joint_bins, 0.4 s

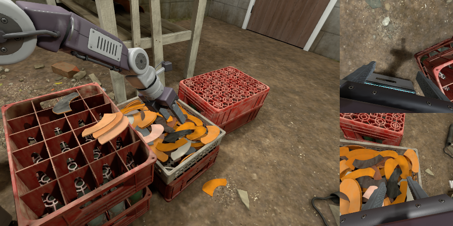R joints 45 75 49 155 -28 5, 481 -675 273, 21 -49 -85, -54 -78 31, 57. L joints -32 38 96 0 46 32, 406 -27 363, 0 0 -100, 0 -100 0, 110. Torso joints 104. Camera -6 -642 705, 76 -2 -65, 4 -100 8

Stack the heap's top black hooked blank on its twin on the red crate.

128 124 130 129 127 127 132 128 125 127 128 132 128 255 100
